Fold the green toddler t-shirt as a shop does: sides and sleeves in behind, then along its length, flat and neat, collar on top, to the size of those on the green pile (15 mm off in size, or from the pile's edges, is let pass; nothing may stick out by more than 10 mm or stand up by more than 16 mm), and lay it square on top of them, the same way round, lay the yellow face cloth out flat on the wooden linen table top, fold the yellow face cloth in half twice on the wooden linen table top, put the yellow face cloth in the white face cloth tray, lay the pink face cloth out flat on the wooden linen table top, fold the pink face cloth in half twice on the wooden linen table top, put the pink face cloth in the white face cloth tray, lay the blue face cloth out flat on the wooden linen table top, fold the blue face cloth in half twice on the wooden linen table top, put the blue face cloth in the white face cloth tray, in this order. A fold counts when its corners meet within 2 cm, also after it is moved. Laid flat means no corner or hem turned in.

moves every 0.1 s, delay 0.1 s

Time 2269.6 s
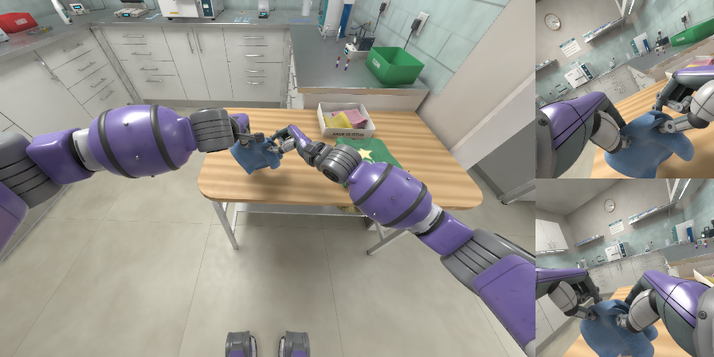C551 R496589355419554523509473596001t517536624i516559624m506545562r490543556e585578267 L479588357514595527501527404000t512462624i517445624m507455563r490457556e403545289 E500552

R500499502505501498500t499511496 L498500502505499500500
R501500502505500498500 L499500502506499501500
R501499502506500498500 L499500502506500501500
R501499502506500498500 L499500502506500500500
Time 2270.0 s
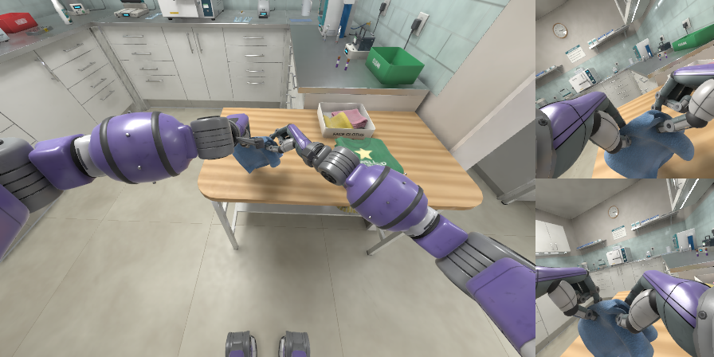C551 R496589356421555527508467594001t517536623i516559624m506545562r490543556e584579266 L479588357514593534501534406000t512462624i517444624m507455563r490457556e403547288 E500552

R500499502506501498500 L498500502506500500500e498502498
R500499502507501498500 L498500501507500500500
R500500502508500497500 L498500502507499501500
R501500502508500497500 L498501502507499501500
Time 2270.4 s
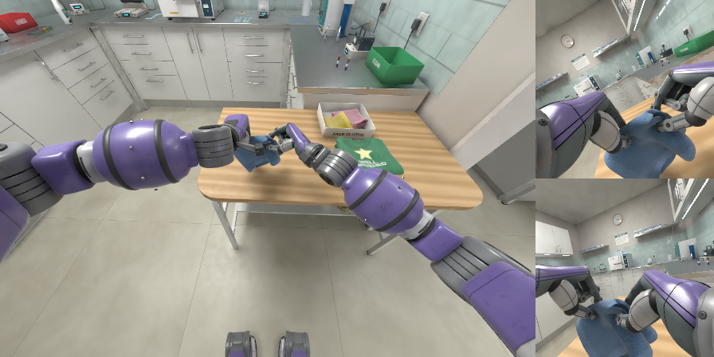C551 R496589357422554532508458591001t518537623i516560624m506545562r490543556e582582265 L479588358514590542501542409000t512462624i517444624m507455563r490457556e402548288 E500552

R501500502507501497500 L499501502508500500500
R501500501508501497500 L499501502508500500500
R501500501509501497500 L498501501508500500500
R501501502509500498500 L499501501509499501500
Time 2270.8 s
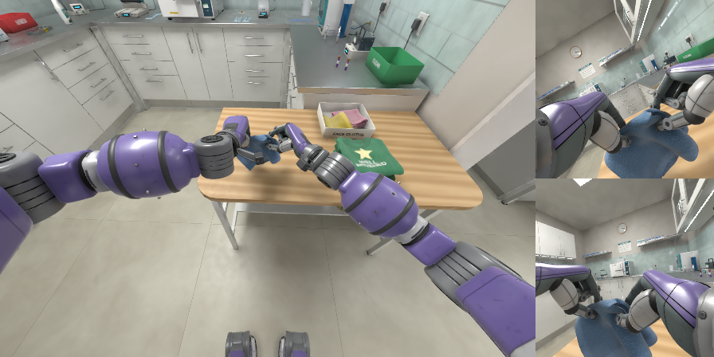C551 R496589358425554539506447585000t518537623i516560624m506545562r490543556e579585263 L479588359513584552501552415000t512461623i517444625m507455563r490457556e402552286 E500552

R501500502509500498500 L499501501510499500500i502512495
R501501501510500499500 L499501502510500500500e500507497
R501502501510500499500 L499502502510500500500
R500502501511500500500 L499502501511500500500
